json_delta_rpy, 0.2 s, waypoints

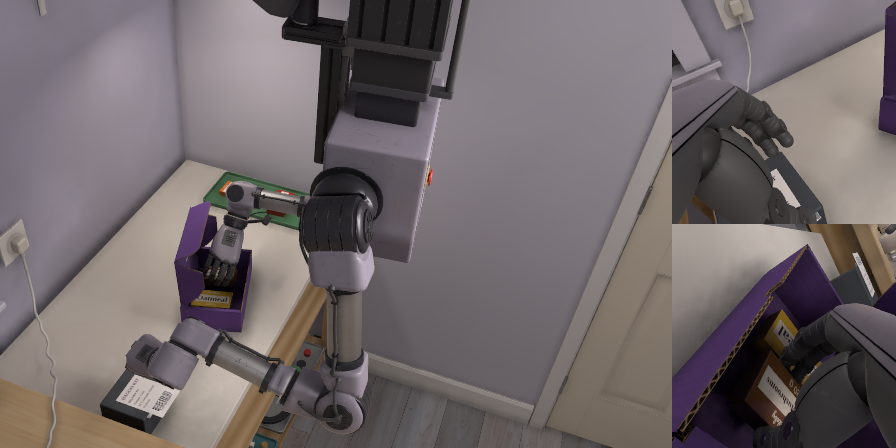R 399 -204 44, 30 6 -95, -19 98 0, 47, tips 16 15 124, 23 76 125, 5 77 125, -13 74 121, -35 81 109. L 388 204 167, -3 -39 -92, -93 35 -12, 56, tips 15 -11 125, 24 -82 126, 5 -82 125, -14 -83 122, -35 -82 110. Base. Camera -92 1099 1380, 12 -76 -64, -98 -21 7

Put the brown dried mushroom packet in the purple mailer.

{"right": {"position": {"x": 0.6, "y": 0.3, "z": -18.6}, "rotation": {"roll": -0.3, "pitch": -0.1, "yaw": -0.7}, "grip": 0.34, "thumb": {"thumb_x": -0.2, "thumb_y": 1.6, "thumb_z": -0.4}, "index": {"index_x": 0.0, "index_y": -0.5, "index_z": 0.0}, "middle": {"middle_x": 0.0, "middle_y": 0.1, "middle_z": -0.1}, "ring": {"ring_x": 0.0, "ring_y": 0.4, "ring_z": -0.2}, "little": {"little_x": -0.4, "little_y": 0.8, "little_z": 0.0}}, "left": {"position": {"x": 0.9, "y": -0.2, "z": -0.6}, "rotation": {"roll": -0.5, "pitch": 0.4, "yaw": 0.0}, "grip": 0.60, "thumb": {"thumb_x": -0.2, "thumb_y": 0.5, "thumb_z": 0.3}, "index": {"index_x": 0.1, "index_y": 0.1, "index_z": -0.1}, "middle": {"middle_x": 0.0, "middle_y": -0.1, "middle_z": 0.0}, "ring": {"ring_x": 0.1, "ring_y": 0.0, "ring_z": 0.0}, "little": {"little_x": 0.0, "little_y": -0.2, "little_z": 0.0}}, "base": {"forward": 0.0, "left": -0.6, "turn_left": 0.0}}
